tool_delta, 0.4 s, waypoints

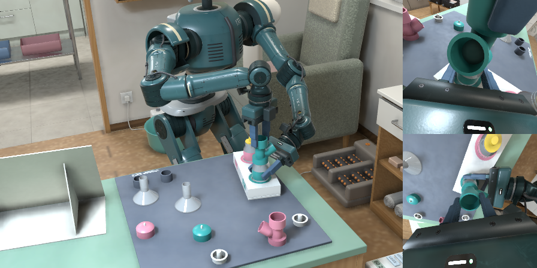R 131 713 1320, 0 100 0, 69 0 72, 42. L 125 822 1316, -74 40 -54, -59 0 81, 49. Base. Camera 1673, -3 46 89, 100 6 0

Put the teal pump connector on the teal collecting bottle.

R500500501499500605490 L499499499501500500497 B500500500
